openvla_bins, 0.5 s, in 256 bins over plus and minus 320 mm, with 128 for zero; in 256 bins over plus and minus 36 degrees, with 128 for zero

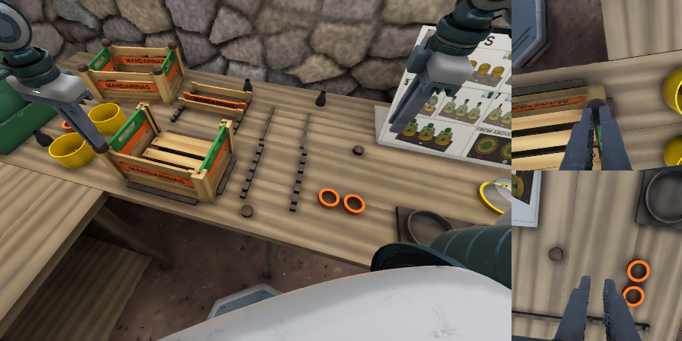R 318 -106 496, 0 58 82, -28 78 -56, 18. L -394 -75 540, 0 58 81, -96 -23 16, 9. Base. Head -18 54. Camera 559, 0 -58 -81

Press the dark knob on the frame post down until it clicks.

128 128 128 128 128 128 35 128 132 133 128 128 128 19 128 128 128 128 128
